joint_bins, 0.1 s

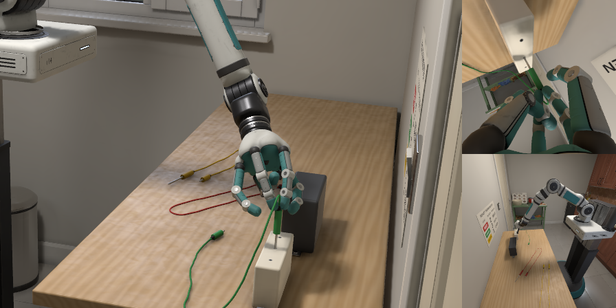R joints 10 55 94 -104 39 142, 711 -272 159, 41 -70 -58, 30 -50 81, 19, tips 0 28 100, 33 -11 146, 9 10 150, -7 8 149, -33 -11 146. Torso joints 857. Camera 904 -1525 658, -21 93 -31, 97 24 6

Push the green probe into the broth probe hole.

128 128 128 128 128 128 5 128 128 128 128 128 128 128 128 128 128 128 128 128 128 128 128
